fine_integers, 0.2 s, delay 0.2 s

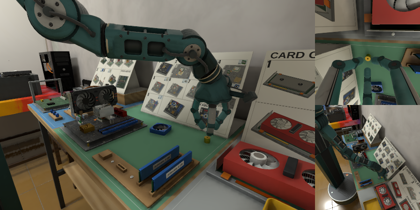R 592 140 855, 3 18 -98, -94 -34 -9, 24, tips 0 -21 152, 17 10 153, -18 10 152. Base. Camera 480 -314 1060, -8 95 -29, 100 8 -2
59230,13965,85461,-24420,16977,1144,2412,0,-2058,15243,1743,1006,15265,-1764,1018,15231,0,0,0

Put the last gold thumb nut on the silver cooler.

59135,14440,82484,-24420,16979,1147,2861,0,-2258,15243,1943,1106,15265,-1964,1118,15231,11,0,-2
